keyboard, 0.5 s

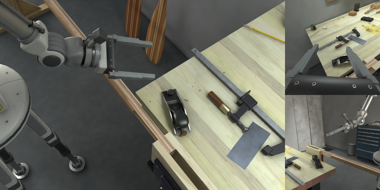R 13 628 483, 92 37 16, 7 24 -97, 80. Camera 1757, 0 86 52, 100 0 0

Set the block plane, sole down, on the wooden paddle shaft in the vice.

> d7 f8 s2 e4 j2
